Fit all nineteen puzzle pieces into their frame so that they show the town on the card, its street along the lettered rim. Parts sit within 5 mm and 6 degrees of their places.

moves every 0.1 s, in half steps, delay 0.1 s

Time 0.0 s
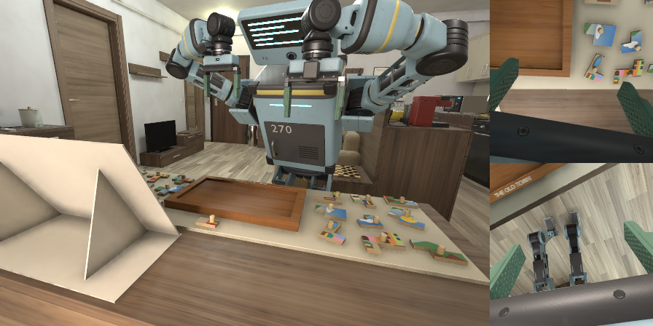C515 R478498462500600501413499549110e429464517 L540509396500600500587500451110e615468404

hold
B501498503
B505492509
B510485518
B515478527
B518473533
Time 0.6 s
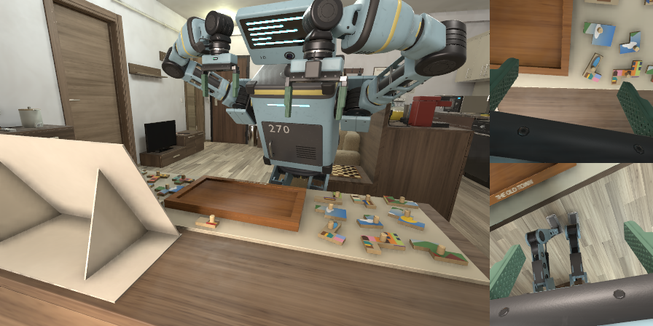C515 R475498457499600501410499544110e422464510 L540509394500600500590500456110e614468406

B521469537
B522468539
B521469538
B519472535
B516476529
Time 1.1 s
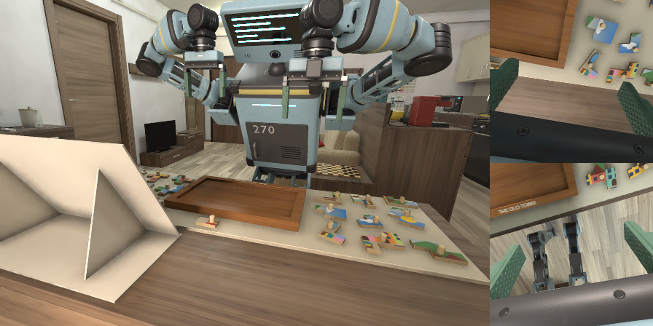C515 R465498443500600501405499531110e406464488 L538509390500600500595500469110e611468412

B512482522
B507489514
hold
hold
hold
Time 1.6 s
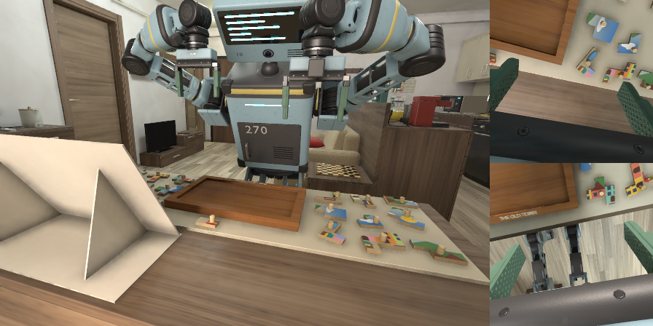C515 R463498438499600501404499527110e402464480 L539509388500600500596500473110e610468413

hold
hold
hold
hold
R491514505500498500493 L512508503500492500494
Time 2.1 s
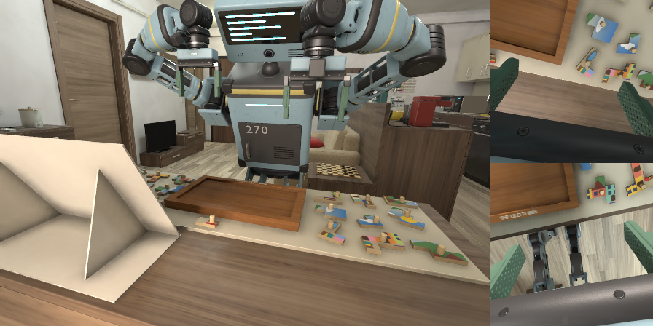C515 R463498438499600501404499527110e402464480 L539509388500600500596500473110e610468413

R478530509500494500477 L523520507500484500480
R461552517500490500500 L539534512500472500500
R449568522500486500478 L552542516500462500481
R440580527500484500500e454552553 L561550521500456500500
R438586528499482502476 L567554521500452500482
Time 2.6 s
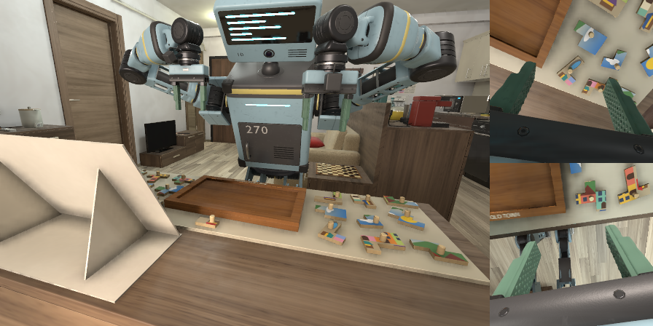C515 R452513443500600501401499517068e393475489 L550519392500600500600500501074e622472416

R435588529499482502500 L567556521500452500500
R435588529500482500476 L567556521502452501482
R435588529500482500500 L567556521502452501500e565528536
R435588529499482502485 L569556522500452500481e562526541
R435588529499482502500 L569556522500450500500
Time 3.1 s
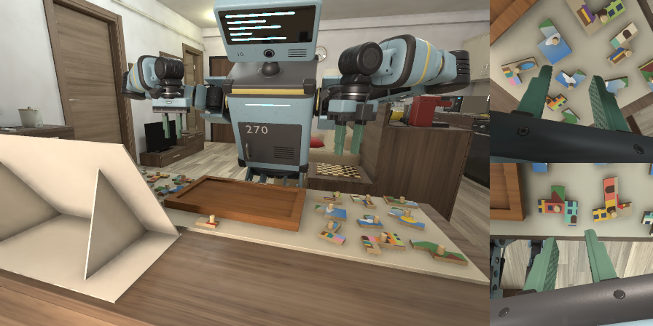C515 R434537451499600500400499499020e384491508 L568534398499600500589501545028e640481426

R435586529500482500500 L567556521500450500492
R442576523500484500500 L568554520500452500500
R452566521499488502500 L568554520500452500500
R466546515499492502500 L560548518500458500500
R477532511500494500500 L548542516500466500500
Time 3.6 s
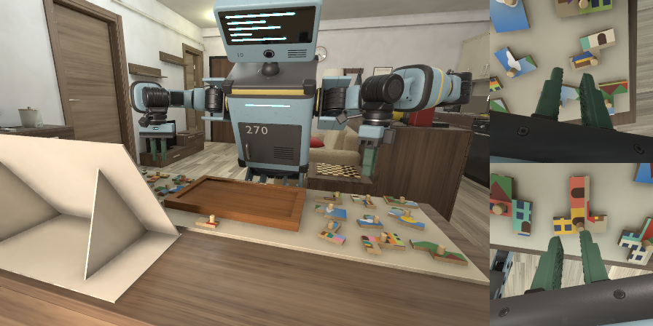C515 R420556457499600500401499486020e382499524 L586549404499600499561501580020e655491439

R487526505 L534530512501474498500
R495526502 L525520508501482498500
R500516500 L514510502
L504504500500498500500
hold
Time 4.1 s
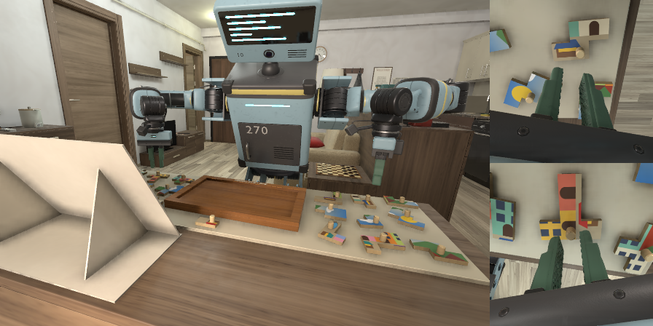C515 R419561458499600500401499485020e382500526 L592554405499600499549501587020e658495444

hold
R500502500
R502506501
R502510501
R500510500
R500510500
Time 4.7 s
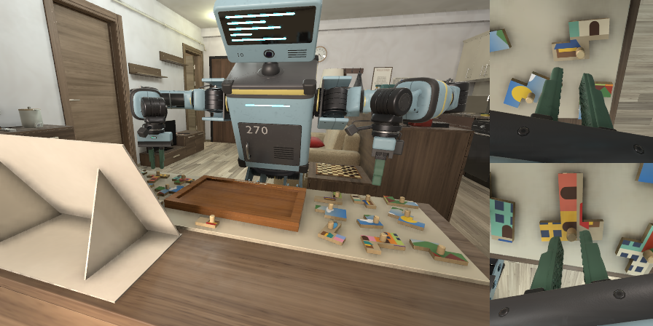C515 R419563458499600500401499485020e382501525 L592554405499600500549501587020e658495444

R500510500
R500510500
R500510500
R500512500
R500510500
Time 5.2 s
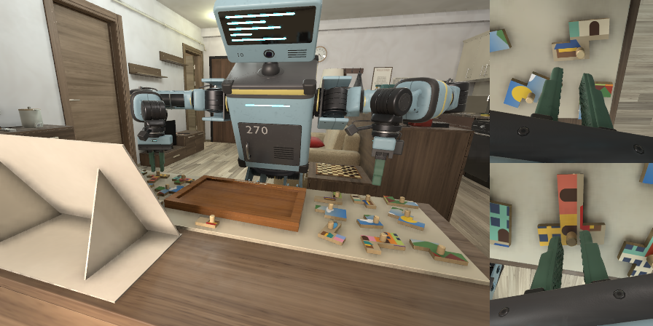C515 R419566458499600500401499485020e382501525 L592554405499600500549501587020e658495444

R500510500
R500510500
R500508500
hold
hold
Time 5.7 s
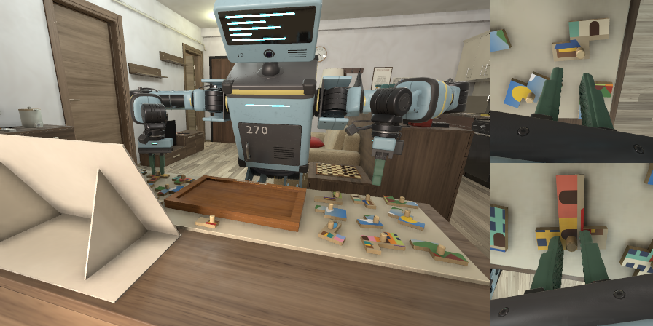C515 R419568458499600500401499485020e382502525 L592554405499600500549501587020e658495444

hold
R500500500500498500480
hold
hold
hold
R500486500
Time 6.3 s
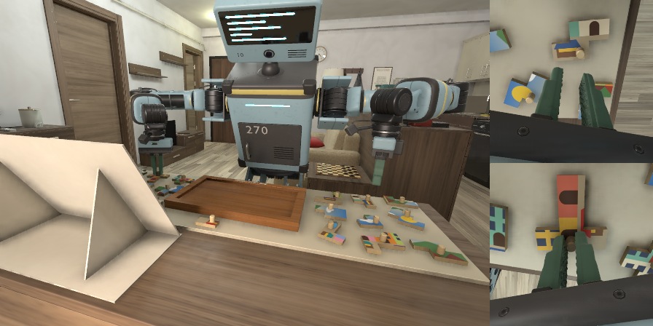C515 R419568458499600500401499484011e382502525 L592554405499600500549501587020e658495444

R500460500e497486505
R509444495500506500500e499484497
R528444489500512500500e498484477
R552456479500522500500e498484448
R577470468500536500500e502480417 L500500500
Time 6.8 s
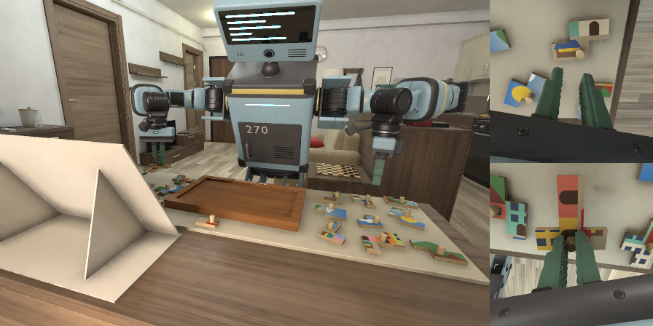C515 R425556455499600499400499493011e382498520 L592554405499600499549501587020e658494444

R597484460500544500500e509476389
R608490455500548500500
R616492454501552498500
R616494454499554497500
R614496453499554497500e560482376
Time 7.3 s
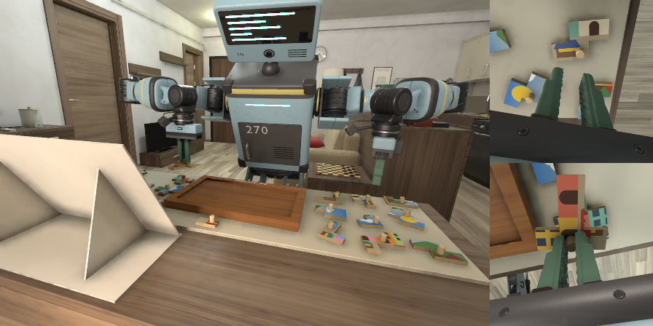C515 R454553443498600500408498538011e390493486 L592554405499600500549501587020e658495444

R616496454499554497500e572482382
R616496452498554499500e583484387
R616500452498554499500e592490398
R615500451499552497500e597496409
R616502452499552497500e601498420
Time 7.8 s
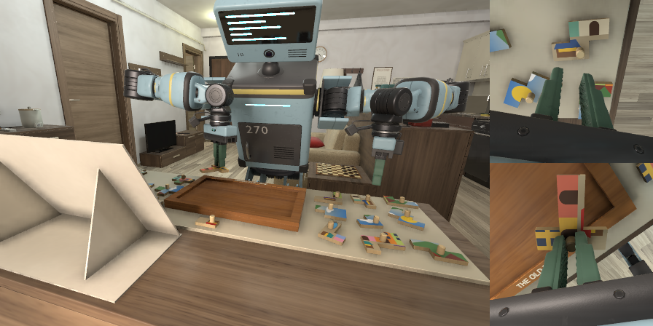C515 R485552431498600500437499578011e413489456 L592554405499600500549501587020e658495444

R616504452499554497500e607498430
R615504451498554499500
R615506451498554499500
R615508451499552497500
R605506453499548497500
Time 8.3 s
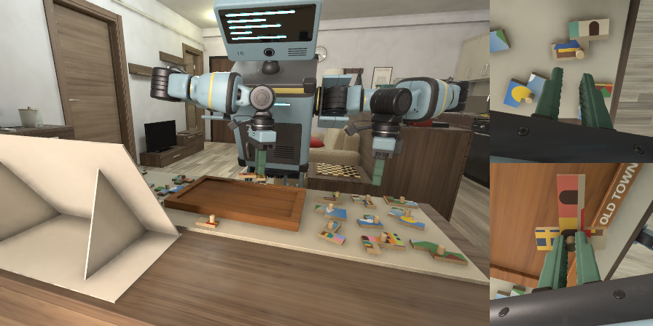C515 R517554418499600501482499598011e444490441 L592554405499600500549501587020e658494444

R591508459498544499500
R571510468498534499500
R549512477498524499500
R527520484498514499500
R511528492498506499500
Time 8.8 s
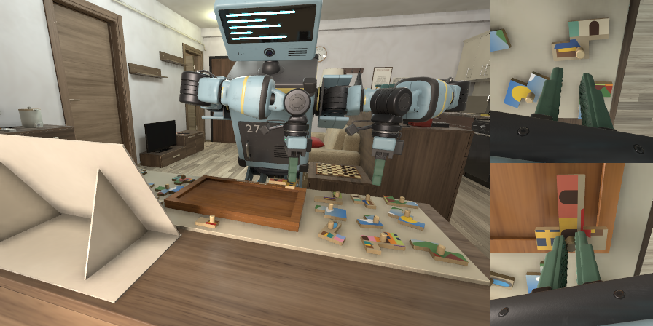C515 R534557411499600500510500600011e463493437 L592554405499600500549501587020e658494444

R501526498
hold
R498502499
hold
hold
R499502497
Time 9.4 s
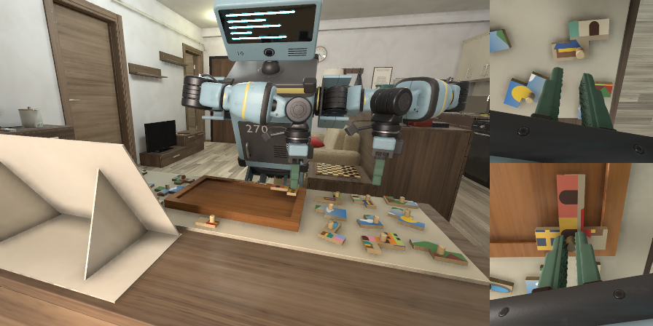C515 R535560411499600500510500599011e463495437 L592554405499600500549501587020e658494444

R498506495501498503500
R497508496502498505500
R499510497
R500512500
R500512500
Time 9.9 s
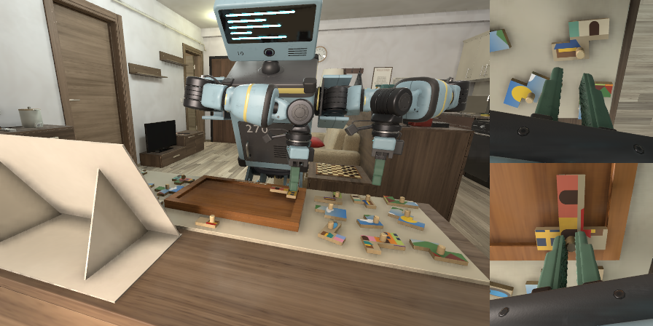C515 R534563410497600501509500600011e465496437 L592554405499600500549501587020e658494444

R498510499
R498510499
R500510500
hold
hold
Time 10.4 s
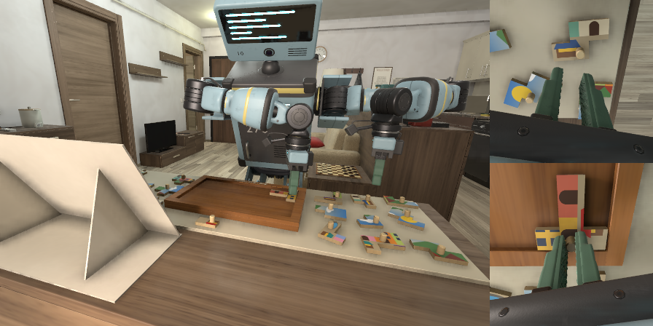C515 R534565410497600500509500600011e464497437 L592554405499600500549501587020e658494444

R500500500
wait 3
R500500500500500500510
R500500500500500500509
hold
hold
R500494500
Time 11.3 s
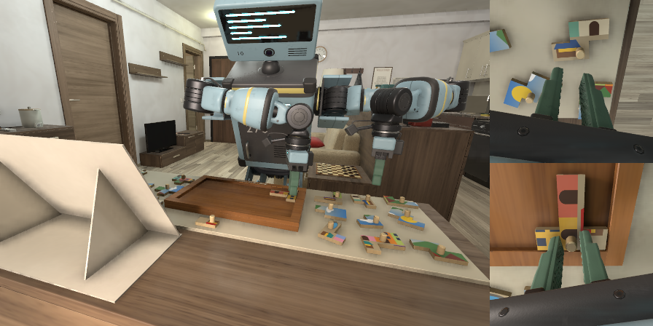C515 R534565410497600500509500600020e464497437 L592554405499600500549501587020e658494444

R500478500 L499502502
R496464498500496500500 L499504502
R483464490500486500500 L498506504
R465470476500474500500 L498508504
R443478461500458500500 L497508505
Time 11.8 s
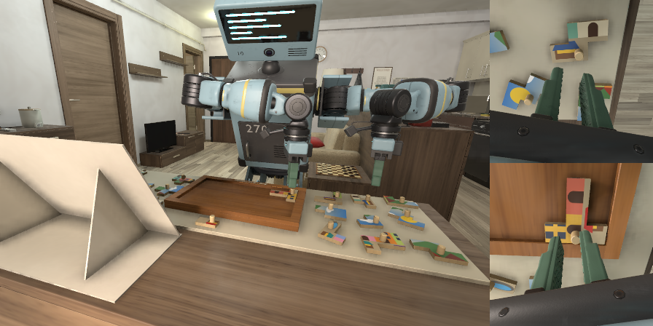C515 R530557407497600500499500600020e461493437 L591555406499600500549501587020e658494444

R424482450503444499500 L496508505
R412488442503434499500 L496504505
R408494438500430500500 L497502505
R406498437500428500500 L497500505
R406500437500428500500 L497500505
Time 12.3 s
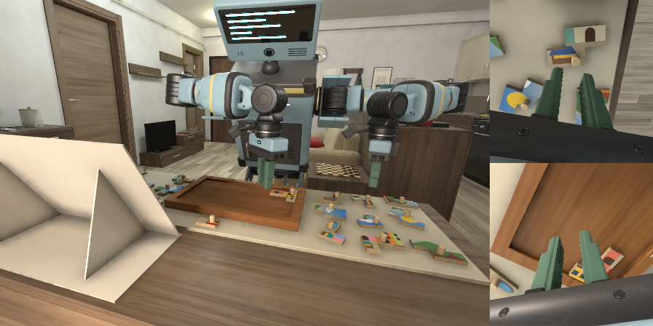C515 R507554392498600500443498582020e448494439 L591556407499600499549501587020e658494444

R405504434500428500500 L497500505
R410506439500432500500 L497500505
R421508447500438500500 L497500505
R435512455500448500500 L497504505
R453522468498464499500 L498518504
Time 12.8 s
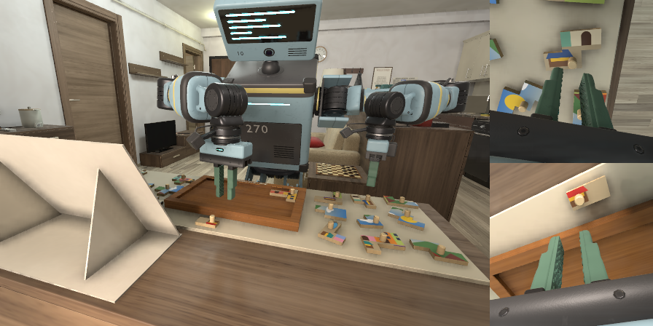C515 R485556376499600501407498536020e443497440 L590556409499600499549501587020e658494444

R470528479498476499500 L499530502
R487530489 L500532500
R497524496 L500526500
R500512500499500502500 L500514500
hold
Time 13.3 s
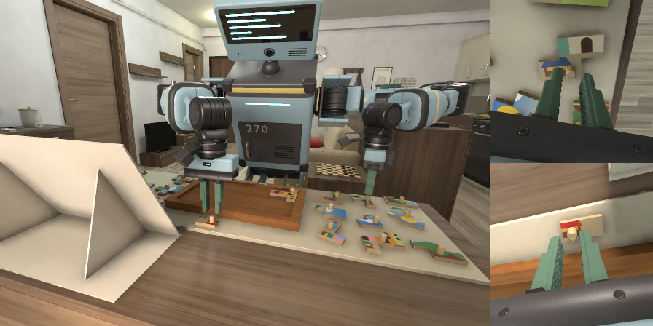C515 R481562374499600500403499526020e443501440 L590563409499600500549501587020e658496443

hold
hold
R500504500
R499508502
R499510502
R500510500
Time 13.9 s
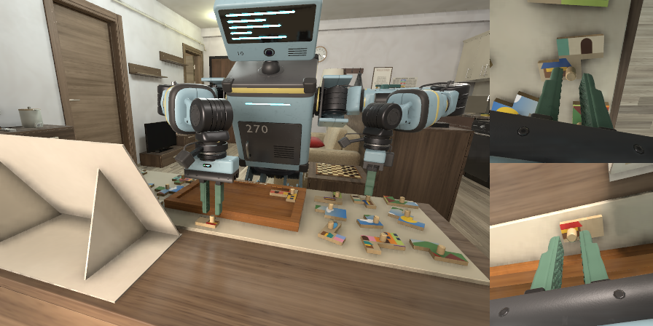C515 R481563374498600500403499526020e442501440 L590563409499600500549501587020e658496443

R500512500
R500512500500498500500
R500510500
R500510500
R500510500
